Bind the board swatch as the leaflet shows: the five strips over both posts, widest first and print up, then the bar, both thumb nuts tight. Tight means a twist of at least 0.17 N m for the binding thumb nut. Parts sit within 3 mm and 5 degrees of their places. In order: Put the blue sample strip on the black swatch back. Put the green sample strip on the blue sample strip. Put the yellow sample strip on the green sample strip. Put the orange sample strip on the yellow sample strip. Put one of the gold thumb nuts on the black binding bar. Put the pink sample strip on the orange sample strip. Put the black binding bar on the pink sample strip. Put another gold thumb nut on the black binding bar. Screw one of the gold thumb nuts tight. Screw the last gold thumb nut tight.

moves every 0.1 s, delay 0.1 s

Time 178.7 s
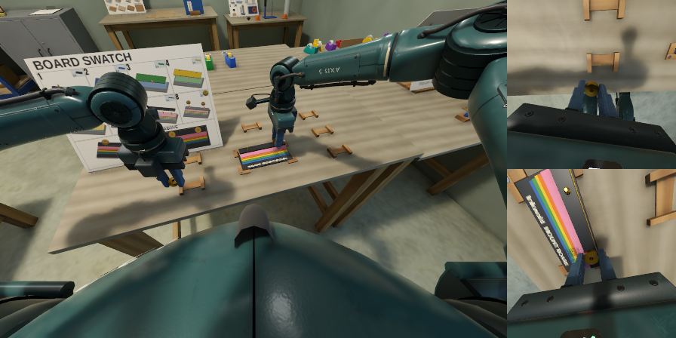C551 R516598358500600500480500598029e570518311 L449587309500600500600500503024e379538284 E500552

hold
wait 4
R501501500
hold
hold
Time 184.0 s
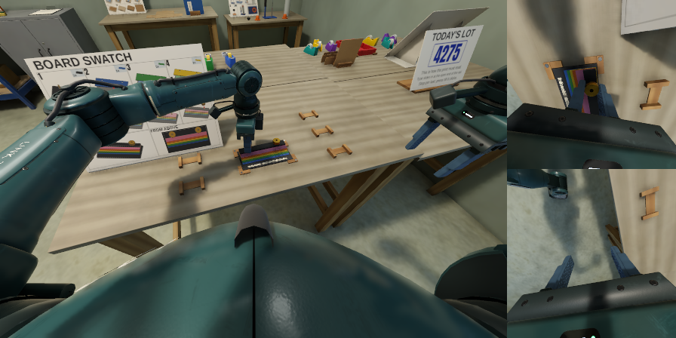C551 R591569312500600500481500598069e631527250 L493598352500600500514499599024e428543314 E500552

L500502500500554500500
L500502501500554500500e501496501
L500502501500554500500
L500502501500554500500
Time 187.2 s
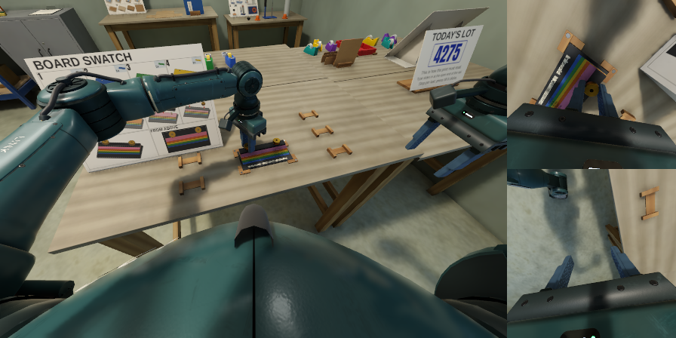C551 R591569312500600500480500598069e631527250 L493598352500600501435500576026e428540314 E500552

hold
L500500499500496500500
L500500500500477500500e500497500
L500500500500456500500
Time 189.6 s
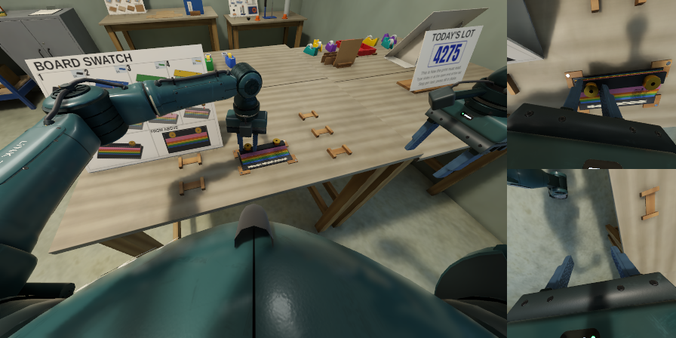C551 R591569312500600500481500598069e631527250 L493599352500600500600500505033e428542314 E500552

L500501500500444500500e499499500
L500500500500444500500
L500499500500444500500
L500499500500445500500
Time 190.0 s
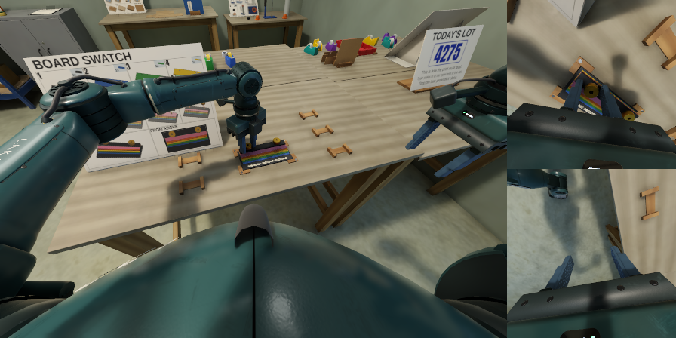C551 R591569312500600500481500598069e631527250 L493598352500600500564500577033e428541314 E500552

L500501500500445500500
L500501500500448500500e500499500
L500500500500468500500
L500499500500488500500
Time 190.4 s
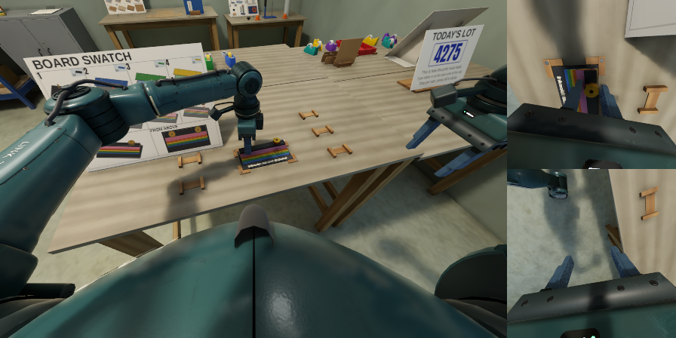C551 R591569312500600500481500598069e631527250 L493598352500600500489500599033e428543314 E500552

hold
L500500500500500500481
hold
hold
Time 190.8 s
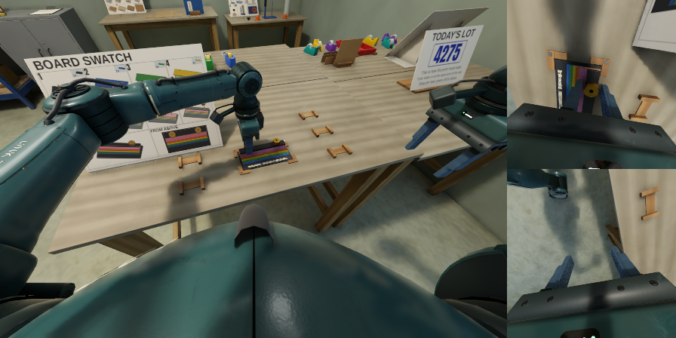C551 R591569312500600500480500598069e631527250 L493598352500600500478500598031e428542314 E500552

hold
L500500500500504500500
L500500500500523500500
L500500500500544500500
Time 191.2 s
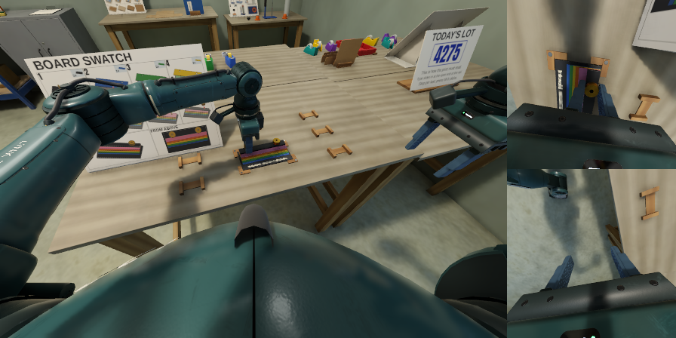C551 R591569312500600500481500598069e631527250 L493598352500600500481500598024e428542314 E500552

L500500500500554500500
L500500500500556500500
L500500500500556500500e499495500
L500500500500555500500
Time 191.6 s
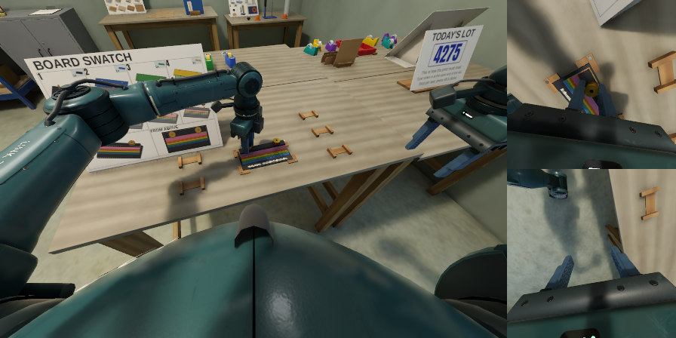C551 R591569312500600500481500598069e631527250 L493598352500600500551500586024e428543314 E500552

L500500500500556500500
L500500500500555500500
L500500500500556500500
L500500500500556500500e500498500
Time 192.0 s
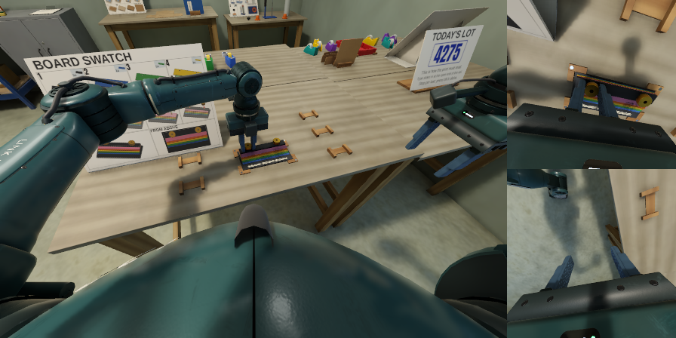C551 R591569312500600500481500598069e631527250 L493598352500600500598500521024e428542314 E500552

L500500500499556500500
L501500500499556500500
L501500500500556500500e500497500
L501500500500555499500
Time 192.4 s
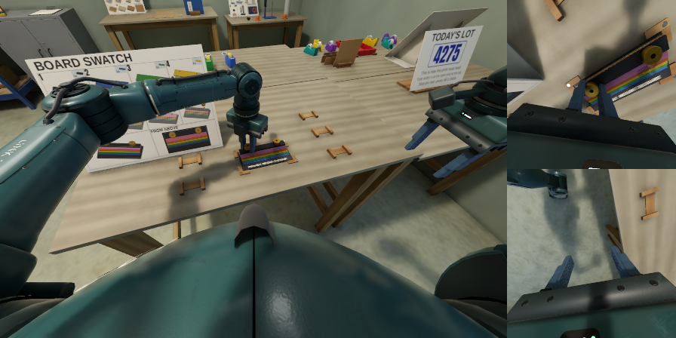C551 R591569312500600500480500598069e631527250 L493599352500600500581500442024e428542314 E500552

R500500500 L501500500500556499500
L501500500500556500500
L501500500500555500500e500496500
L501500500499556500500
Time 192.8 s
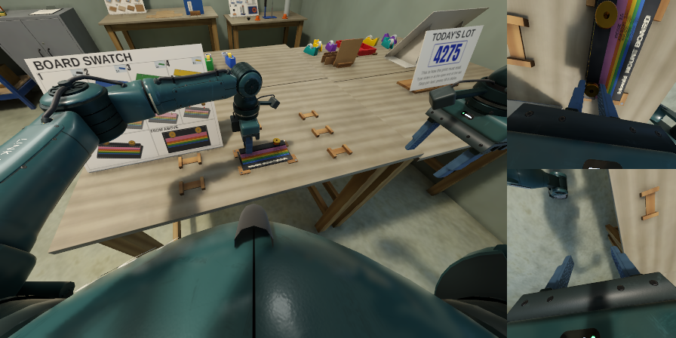C551 R590569312500600500481500598069e631527250 L493598352500600500513500401024e428541314 E500552

L501500500499557500500
L501500500500555500500
L501500500500555499500e500499500
L500500500500556500500
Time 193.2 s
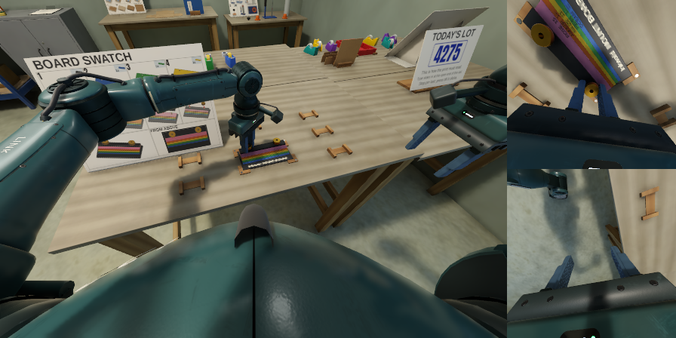C551 R590569312500600500481500598069e631527250 L493598352500600500436500423024e428540314 E500552

L500500500500557500500
L500500500500556500500e499497500
L500500500499556500500
L500500500499555500500
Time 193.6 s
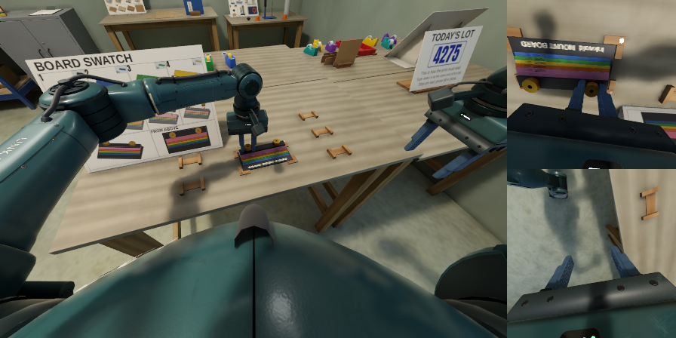C551 R590569312500600500480500598069e631527250 L493599352500600500400500497024e428540314 E500552

L500500500500555500500
L500500500500552500500
L500500500500533500500e500498500
L500500500500512500500
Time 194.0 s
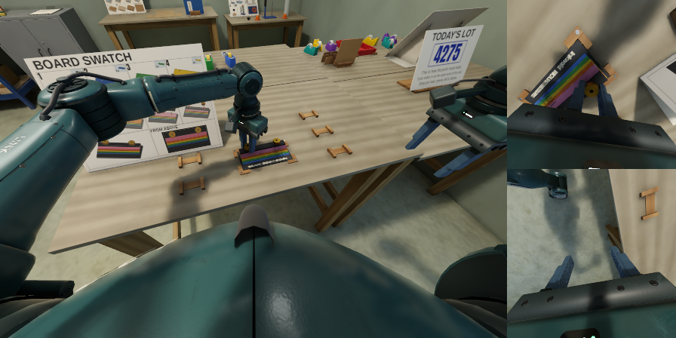C551 R590569312500600500481500598069e631527250 L493598352500600500428500569024e428540314 E500552

hold
hold
L500500500500500500510
hold
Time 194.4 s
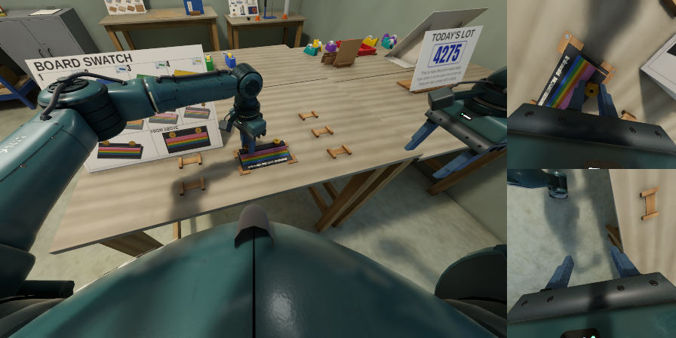C551 R590570312500600500480500598069e631527250 L493599352500600500436499577024e428540314 E500552

hold
hold
L500500500500496500500
L500500500500477500500
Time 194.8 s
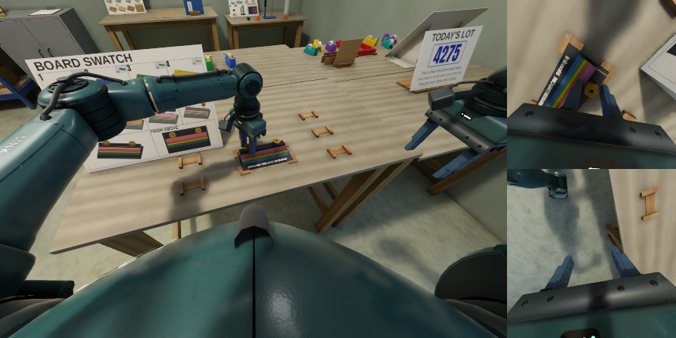C551 R590569312500600500480500598069e631527250 L493599352500600500436500577034e428540314 E500552

L500500500500456500500
L500500500500446500500e500499500
L500500500500445500500
L500499500500444500500
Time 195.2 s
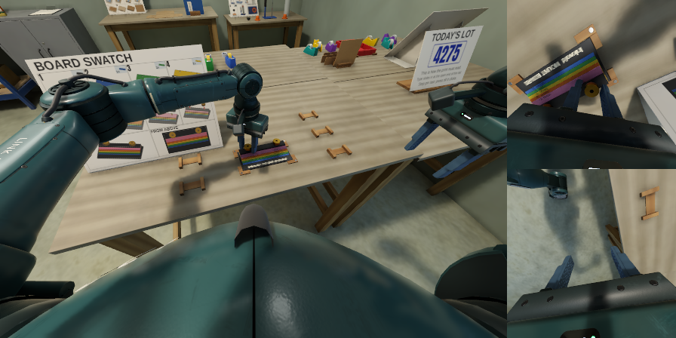C551 R590570312500600500481500598069e631527250 L493599352500600500406500533034e429541314 E500552

L500500500500445500500e499499500
L500500500500445500500
L500500500500444501500
L500499500500444501500
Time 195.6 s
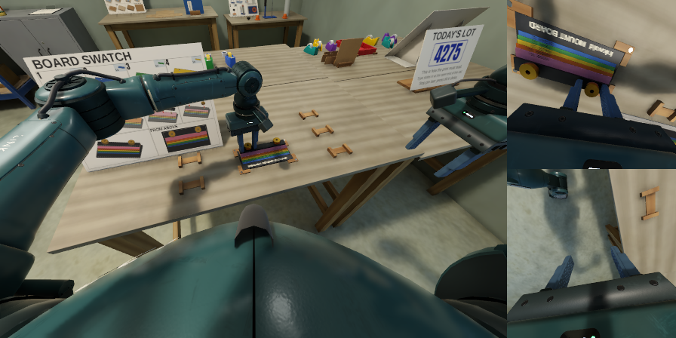C551 R590568312500600500481500598069e631527250 L493598352500600500412500453034e428539314 E500552

L500500500500445500500e500500500
L500500500500444500500
L500500500500444500500
L500501500500444500500e500501500
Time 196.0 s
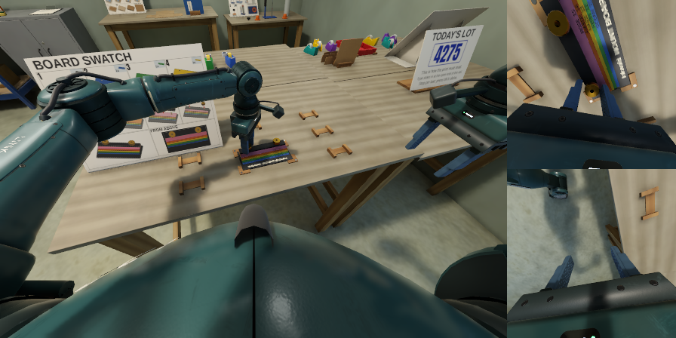C551 R590569312500600500481500598069e631527250 L493598352500600500475500403034e428540314 E500552

L500500500500445500500
L500500500500444501500
L500500500500445501500e501501500
L501500500500444500500
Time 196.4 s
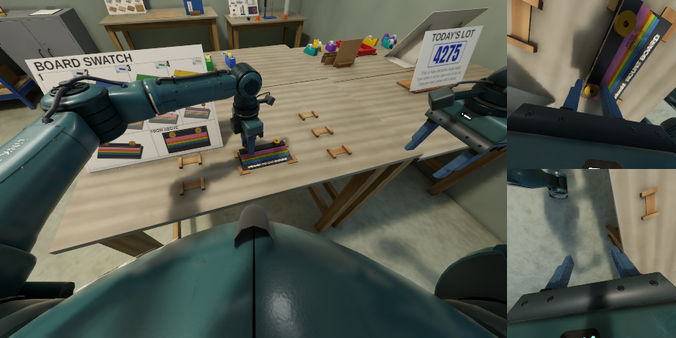C551 R590569312500600500480500598069e631527250 L493599352500600500555500416034e428542314 E500552

L500500500500444500500e499498500
L500500500500444500500
L500499500501444500500
L500500500500444500500
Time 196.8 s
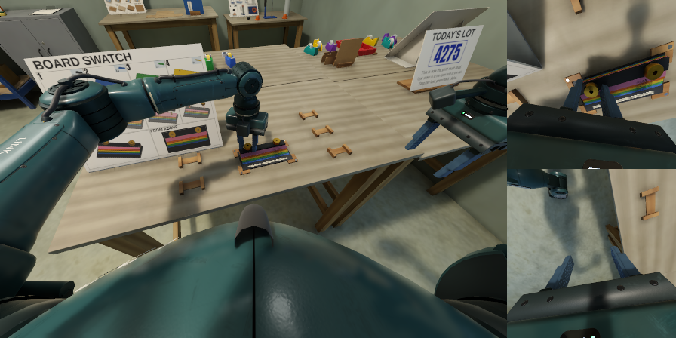C551 R590569312500600500481500598069e631527250 L493598352500600500599500484034e428541314 E500552

L500501500500444500500
L500500500500444500500e500500500
L500500499500445500500
L500500500500445500500
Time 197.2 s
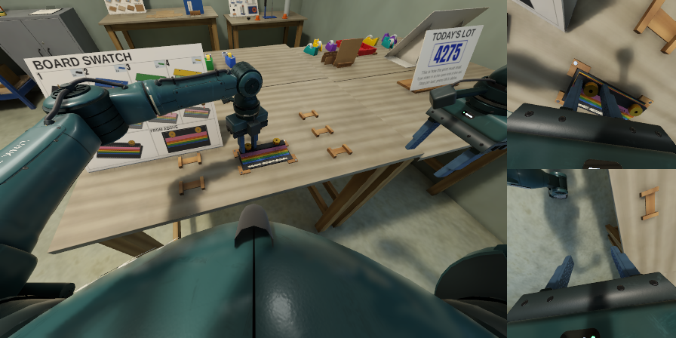C551 R590569312500600500481500598069e631527250 L493598352500600500578500562034e428542314 E500552

L500500500500444500500e500501500
L500500500500444500500
L500500500500448500500
L500501500500468500500
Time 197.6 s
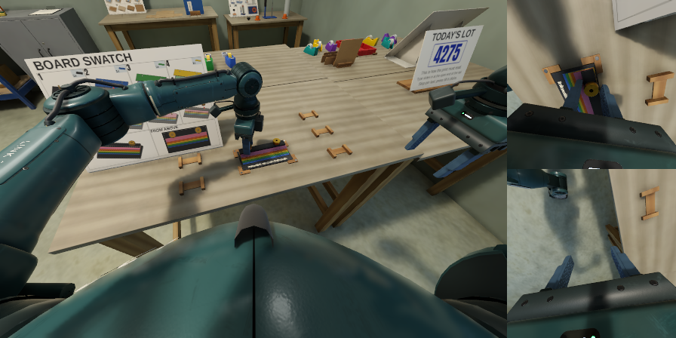C551 R590569312500600500480500598069e631527250 L493598352500600500507500600034e428543314 E500552

L500500500500488500500
hold
L500500500500500500480
hold
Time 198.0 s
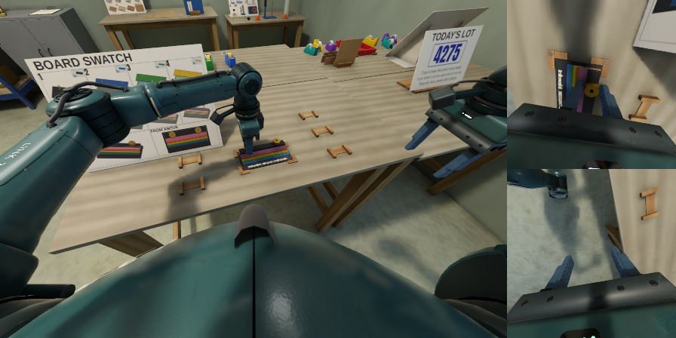C551 R590569312500600500481500598069e631527250 L493598352500600500478500598034e428544313 E500552

hold
hold
L500500500500504500500
L500500500500523500500e501495501
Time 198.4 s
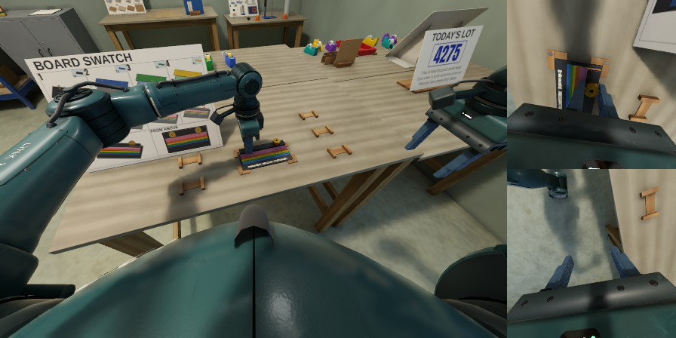C551 R590569312500600500481500598069e631527250 L493599352500600500478500598024e428544314 E500552

L500500500500544500500
L500500500500554500500
L500500500500556500500
L500500500500555500500e500498500
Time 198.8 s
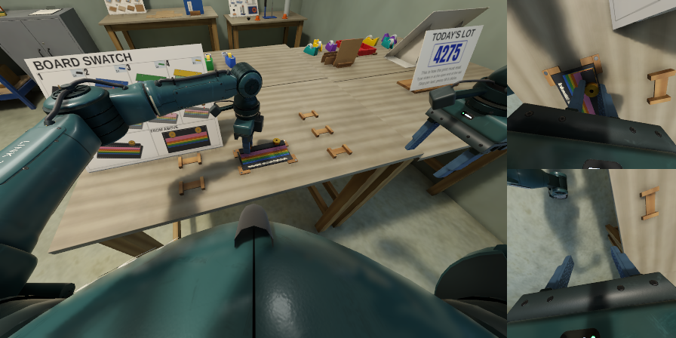C551 R590569312500600500481500598069e631527250 L493598352500600500531500595024e428543314 E500552

L500500500500556500500
L500500500500556500500
L500499500500555500500e499496500
L500499501500555500500
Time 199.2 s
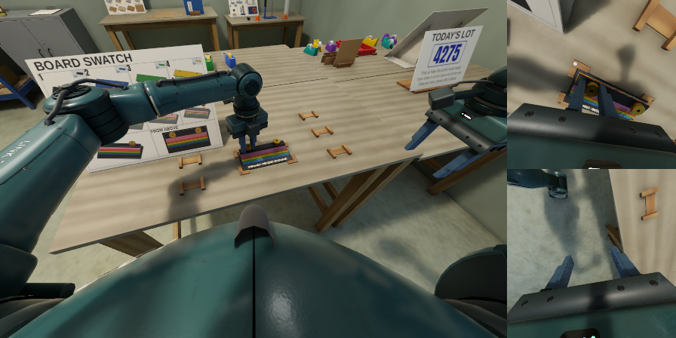C551 R590569312500600500480500598069e631527250 L493599352500600500591500541024e428543314 E500552

L500499501500556500500
L500500501500557500500
L501500500500556500500e500496500
L501499500500555500500
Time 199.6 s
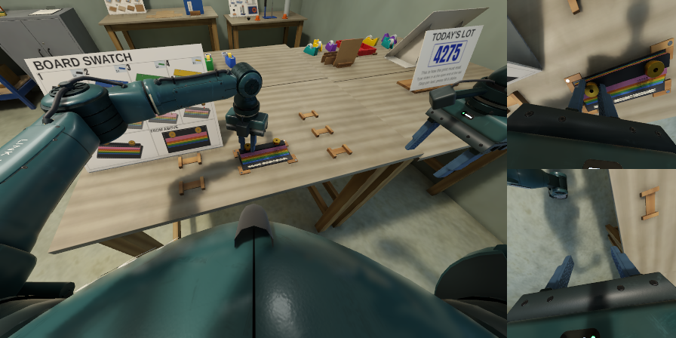C551 R590569312500600500481500598069e631527250 L493598352500600500592500460024e428542314 E500552

L501499500500556500500
L501500500499555500500
L501500500499556499500
L501500500500556499500e499498500
